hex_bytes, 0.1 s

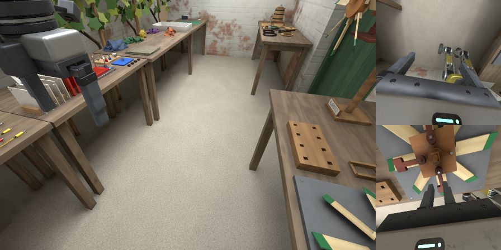R 466 360 116, -1 100 0, -26 0 -97, 22. L -197 161 237, 0 100 0, 94 0 -34, 110. Base. Camera 538, 0 63 77, 100 0 0

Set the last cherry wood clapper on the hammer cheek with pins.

84478678D800800800CD1800800800800800800000800800800
